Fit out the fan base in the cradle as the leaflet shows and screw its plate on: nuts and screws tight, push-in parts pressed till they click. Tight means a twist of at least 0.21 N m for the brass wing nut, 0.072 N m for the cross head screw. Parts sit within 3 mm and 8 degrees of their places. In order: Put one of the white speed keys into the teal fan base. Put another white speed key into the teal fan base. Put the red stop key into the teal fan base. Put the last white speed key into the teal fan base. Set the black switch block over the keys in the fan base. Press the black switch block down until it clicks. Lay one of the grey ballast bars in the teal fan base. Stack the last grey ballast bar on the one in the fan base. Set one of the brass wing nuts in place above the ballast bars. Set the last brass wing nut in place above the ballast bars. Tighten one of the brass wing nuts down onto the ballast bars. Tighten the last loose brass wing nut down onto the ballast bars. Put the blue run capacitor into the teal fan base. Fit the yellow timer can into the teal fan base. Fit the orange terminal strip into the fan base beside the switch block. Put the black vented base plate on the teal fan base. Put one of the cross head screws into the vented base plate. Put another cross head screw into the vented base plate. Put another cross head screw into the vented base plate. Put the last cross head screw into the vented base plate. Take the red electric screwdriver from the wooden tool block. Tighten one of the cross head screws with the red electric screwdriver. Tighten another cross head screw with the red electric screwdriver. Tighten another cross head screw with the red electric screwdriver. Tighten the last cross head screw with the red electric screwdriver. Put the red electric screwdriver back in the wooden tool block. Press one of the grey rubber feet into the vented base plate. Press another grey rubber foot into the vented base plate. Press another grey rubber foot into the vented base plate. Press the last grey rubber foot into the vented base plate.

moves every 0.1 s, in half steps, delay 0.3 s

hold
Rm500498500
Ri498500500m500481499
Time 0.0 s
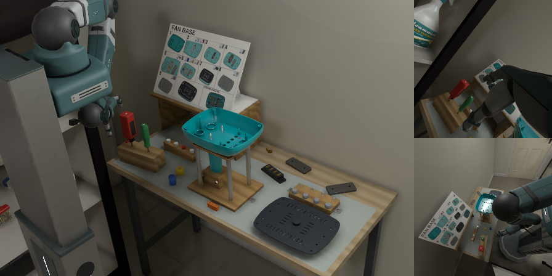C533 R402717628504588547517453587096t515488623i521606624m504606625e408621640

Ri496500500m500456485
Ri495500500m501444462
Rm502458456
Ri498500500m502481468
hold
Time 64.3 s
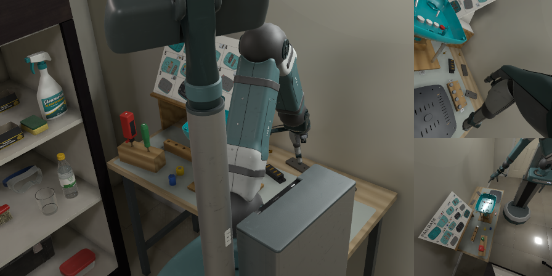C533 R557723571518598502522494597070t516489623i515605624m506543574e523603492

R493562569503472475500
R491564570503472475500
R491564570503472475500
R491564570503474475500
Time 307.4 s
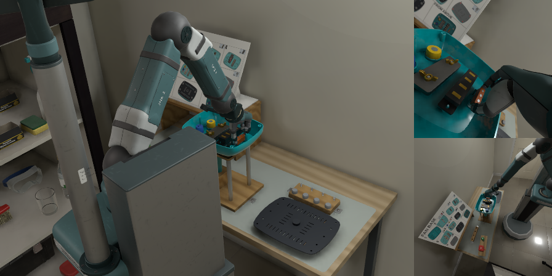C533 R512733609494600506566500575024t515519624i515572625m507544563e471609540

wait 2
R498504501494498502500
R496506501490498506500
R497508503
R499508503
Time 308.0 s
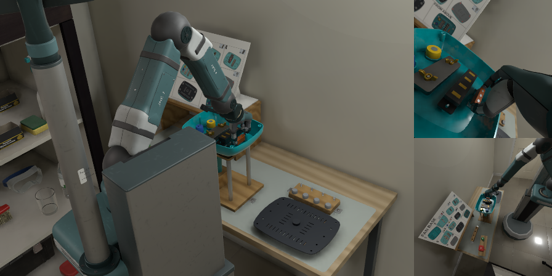C533 R512733609494600506566499575024t515519624i515572625m507544563e471609540

R501506502
R503502503
R505502507
R505502507
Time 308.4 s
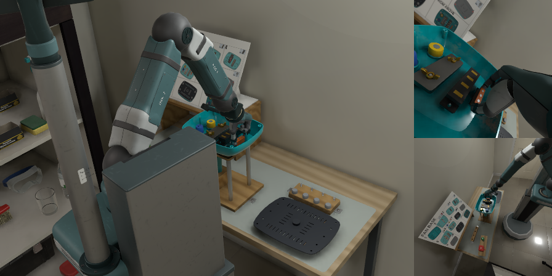C533 R512735609491600502565505576024t515519624i515572625m507544563e471610542

R501502502504500499500t503526493m500501499
R500502500507500495500
R501502497505500496500
R502502495
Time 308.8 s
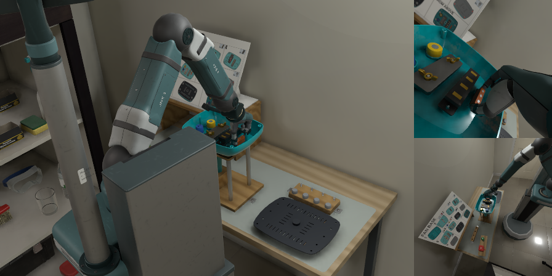C533 R512735610491600502565505576024t515518624i515571625m507544563e471611542

R504502494
R504500494500502500500
hold
R501502497
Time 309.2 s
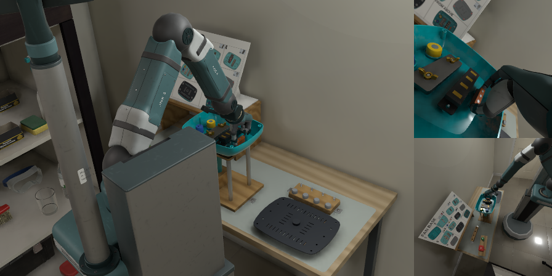C533 R512735610493600505565501576025t516518624i515571625m507545562e471611542

hold
R499504498500500500500
hold
hold
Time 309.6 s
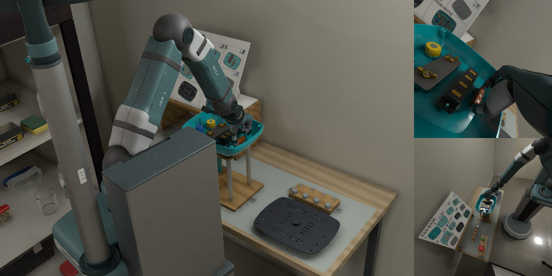C533 R513736609493600505566500575025t516519624i516571625m507545562e472611542

hold
R499502498
R498504501
R494506502500498500500
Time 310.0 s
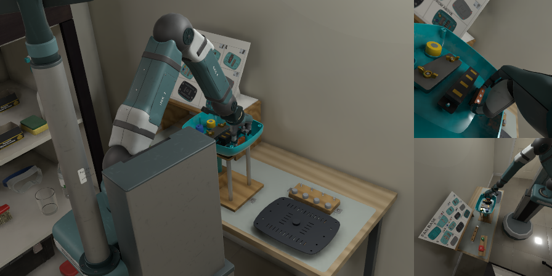C533 R512736609493600505566500575025t516519624i516571625m507545562e472611542

R495506504
R494508502
R496512501
R496516501
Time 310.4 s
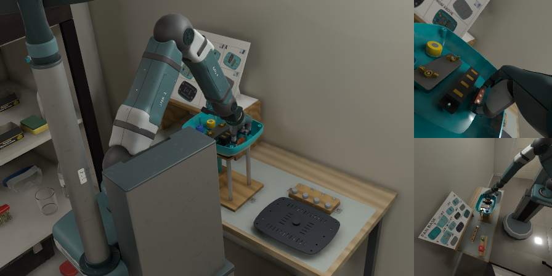C533 R512736610494600505565500576025t515519624i515571625m507545562e472611542

R496518501
R496520501
hold
hold
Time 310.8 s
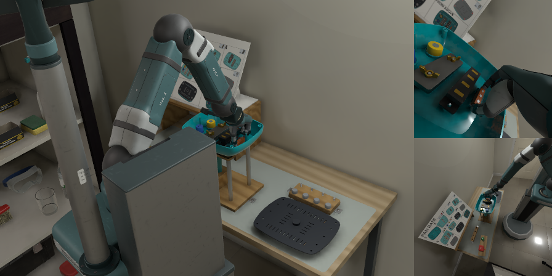C533 R512737610494600506565499576025t515518624i515571625m507545562e472611543

R498510501t502521496i503482496
R500500500498500501500t501507499i501494499
R500494500t500499500i500501500
R499486503t499497500i499503500
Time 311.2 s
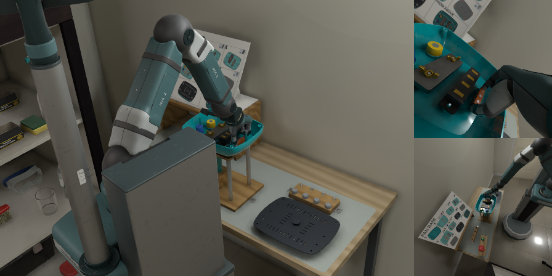C533 R512737610495600507565499576025t515518624i515570624m507545562e472612543

R499466503t500495500i500504500
R500448500t500493500i500509500m500499505
R499442498t500496500m500498507
R500444500m500499508
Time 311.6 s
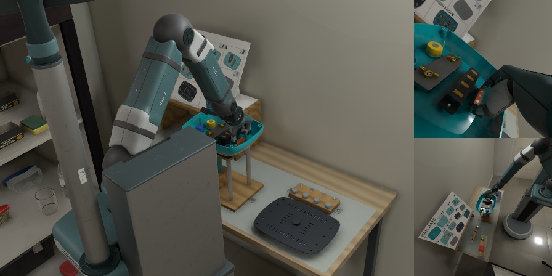C533 R512736610494600506565499576029t515516624i515573625m507545562e471611542

R500466500t500501500m500499507
R500488500
hold
Rm499500501
